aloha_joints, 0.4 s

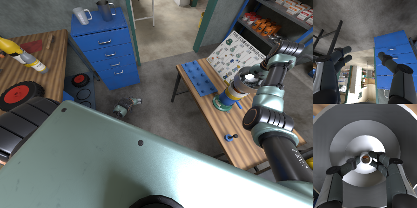R joints 55 9 54 1 -99 104, 693 -340 273, 15 -9 -98, -35 -94 3, 16, tips 0 -17 144, 12 16 145, -12 16 145. L joints -18 14 98 -1 -45 -66, 449 346 16, 58 16 -80, -26 97 0, 63, tips 0 41 146, 12 -39 147, -12 -39 147. Torso joints 802. Base. Camera 113 23 783, 42 17 -89, 37 -93 0
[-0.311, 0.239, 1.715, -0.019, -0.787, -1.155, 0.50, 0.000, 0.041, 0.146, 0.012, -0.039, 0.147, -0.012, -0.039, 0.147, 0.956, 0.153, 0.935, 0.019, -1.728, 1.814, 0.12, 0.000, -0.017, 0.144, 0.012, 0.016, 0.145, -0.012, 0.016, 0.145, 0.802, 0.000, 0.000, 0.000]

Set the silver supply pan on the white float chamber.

[-0.311, 0.239, 1.714, -0.018, -0.787, -1.155, 0.50, 0.000, 0.041, 0.146, 0.012, -0.040, 0.147, -0.012, -0.040, 0.147, 0.986, 0.146, 0.846, 0.002, -1.704, 1.809, 0.01, 0.000, 0.009, 0.130, 0.012, -0.007, 0.135, -0.012, -0.006, 0.135, 0.802, 0.000, 0.000, 0.000]
